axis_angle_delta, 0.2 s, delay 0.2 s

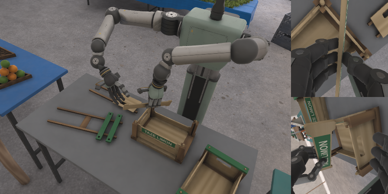R 511 -278 1043, 17 80 -58, -20 -55 -81, 97, tips 0 -58 145, 23 57 147, 0 57 147, -23 57 147. L 467 -133 1038, -3 -17 -98, -72 -68 14, 0, tips 0 11 145, 23 -7 146, 0 -7 146, -23 -6 147. Base. Camera 1181 180 1827, -65 -32 -69, -49 87 6

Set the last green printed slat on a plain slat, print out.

right position: 0.0 -0.2 -0.1; rotation: -0.59 0.44 -0.68 0.1; gripper: 9.9; thumb: 0.0 -0.2 0.0; index: 0.0 0.0 0.0; middle: 0.0 0.0 0.0; ring: 0.0 0.1 0.0
left position: -5.2 6.4 -1.6; rotation: 0.22 -0.32 -0.92 27.9; thumb: 0.0 -2.7 -1.6; index: 0.0 1.4 -0.6; middle: 0.0 1.3 -0.6; ring: 0.0 1.6 -0.7
base: 0.0 0.0 0.0
